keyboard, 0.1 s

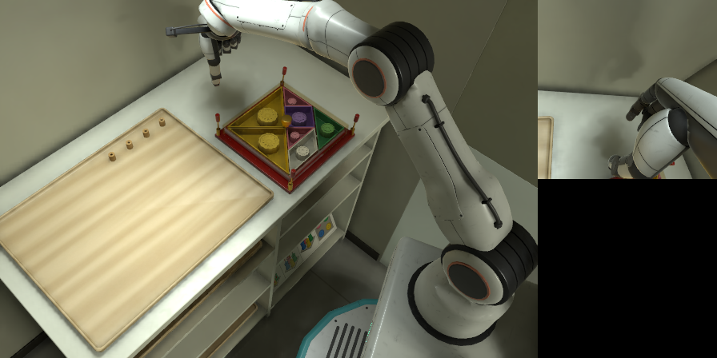R -103 891 994, 1 100 -2, -18 2 98, 49, tips 21 18 176, 21 114 178, 9 62 105, -14 57 94, -31 55 84. Base. Camera 1044, 4 81 58, 100 -4 0

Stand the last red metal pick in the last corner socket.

> x1
